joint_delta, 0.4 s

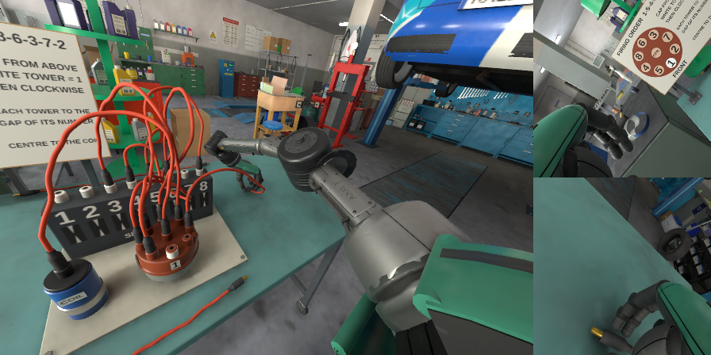R joints 110 28 -127 44 -95 98 -66, 614 -429 821, -18 -6 -98, -25 -96 10, 24, tips 15 28 124, 23 66 125, 7 66 125, -10 40 66, -21 39 60. L joints 26 68 59 131 79 -106 3, 355 422 1173, 44 24 -87, -90 20 -40, 24, tips 15 -27 124, 23 -66 125, 7 -67 125, -10 -41 66, -22 -39 60. Torso joints 168. Base. Head -41 22. Camera 171 -61 1232, 60 -61 -52, -64 -75 15

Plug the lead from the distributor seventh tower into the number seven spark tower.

R498498501492502502492495t500502500i500499500m500498500r500500500l500500500 L500500500500500500500501t500500500i500501500m500499500r500500499l500500500
